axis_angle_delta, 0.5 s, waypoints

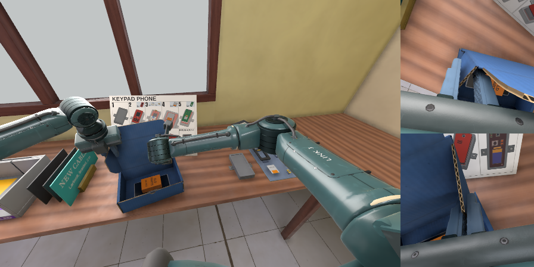R 563 -4 145, 73 -8 -68, -9 -100 1, 3. L 558 198 180, 29 3 -96, 18 -98 2, 19. Base. Head -14 35. Camera 114 -22 541, 79 -20 -58, -25 -97 0

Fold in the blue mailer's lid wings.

right position: -0.6 0.6 -0.1; rotation: 0.12 -0.87 0.47 3.7; gripper: 0.3
left position: -1.7 -1.5 -0.5; rotation: 0.24 -0.58 0.78 5.0; gripper: 1.9
base: 0.0 0.0 0.0
